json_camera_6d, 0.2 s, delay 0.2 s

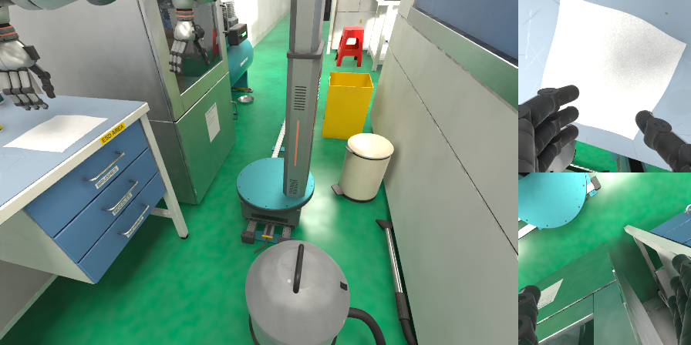R -259 -413 945, -2 81 59, -64 44 -63, 126, tips 0 -75 145, 23 74 147, 0 74 147, -23 74 147. L -610 -208 690, 4 77 64, -9 -63 77, 57, tips 0 41 145, 23 -34 147, 0 -34 147, -23 -34 147. Base. Camera 1165, -4 -77 -64
{"right": {"position": [-0.259, -0.413, 0.945], "rotation": [0.767, 0.393, -0.507, -0.641, 0.444, -0.626], "gripper": 0.126, "thumb": [0.000, -0.075, 0.145], "index": [0.023, 0.074, 0.147], "middle": [0.000, 0.074, 0.147], "ring": [-0.023, 0.074, 0.147]}, "left": {"position": [-0.610, -0.208, 0.690], "rotation": [-0.996, 0.085, -0.042, -0.086, -0.634, 0.768], "gripper": 0.057, "thumb": [0.000, 0.041, 0.145], "index": [0.023, -0.034, 0.147], "middle": [0.000, -0.034, 0.147], "ring": [-0.023, -0.034, 0.147]}, "base": [0.000, 0.000, 0.000]}

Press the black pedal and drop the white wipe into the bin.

{"right": {"position": [-0.259, -0.413, 0.945], "rotation": [0.768, 0.392, -0.507, -0.641, 0.444, -0.627], "gripper": 0.126, "thumb": [0.000, -0.075, 0.145], "index": [0.023, 0.074, 0.147], "middle": [0.000, 0.074, 0.147], "ring": [-0.023, 0.074, 0.147]}, "left": {"position": [-0.613, -0.196, 0.701], "rotation": [-0.996, 0.084, -0.043, -0.086, -0.634, 0.768], "gripper": 0.047, "thumb": [0.000, 0.033, 0.145], "index": [0.023, -0.030, 0.146], "middle": [0.000, -0.030, 0.146], "ring": [-0.023, -0.030, 0.146]}, "base": [0.000, 0.000, 0.000]}
